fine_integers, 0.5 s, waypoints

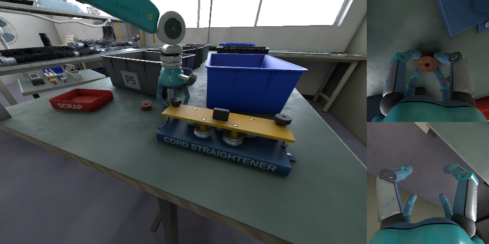R 341 -327 193, 0 1 -100, 99 -16 0, 80, tips 0 -47 123, 47 0 123, 0 46 123, -46 0 123. L 535 217 14, 1 0 -100, -96 -28 -1, 36, tips 0 25 124, 26 0 124, 0 -25 124, -24 0 124. Base. Head 22 32. Camera 161 33 213, 78 31 -54, 37 -93 0
34086,-32673,19329,-23935,-20285,-57,8001,0,-4707,12269,4656,0,12293,0,4634,12315,-4629,0,12328,53459,21732,1391,-25037,18861,-144,3639,0,2493,12370,2599,0,12416,0,-2487,12388,-2377,0,12389,0,0,0,3784,5660

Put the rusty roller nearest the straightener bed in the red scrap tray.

34093,-32663,19327,-23933,-20285,-53,8065,0,-4715,12270,4711,0,12283,0,4717,12299,-4683,0,12310,53469,21742,1461,-25036,18862,-140,1836,0,495,11511,-28,0,11087,0,-59,11157,-22,0,11177,-11,0,0,3780,5659
